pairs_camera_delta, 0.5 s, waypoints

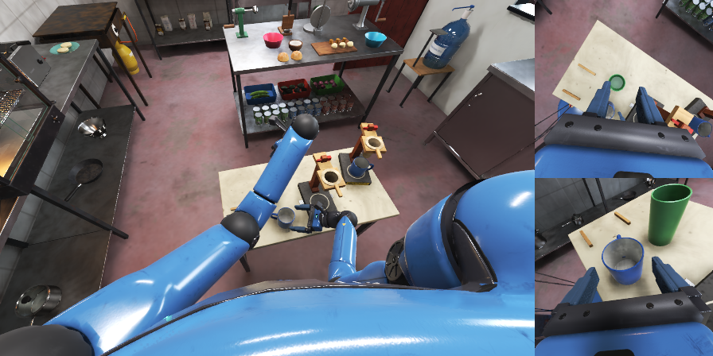R 127 180 913, -83 7 56, 28 -81 52, 94. L 45 -90 759, -25 20 95, 81 -49 32, 46. Base. Camera 943, 0 -54 -84

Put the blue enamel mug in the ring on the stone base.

R: position x=-45 y=+11 z=+41 rotation rx=-0.1 ry=-0.2 rz=-0.1 grip=-40 | L: position x=+0 y=+0 z=+0 | base forward=+0 left=+0 turn_left=+0.0
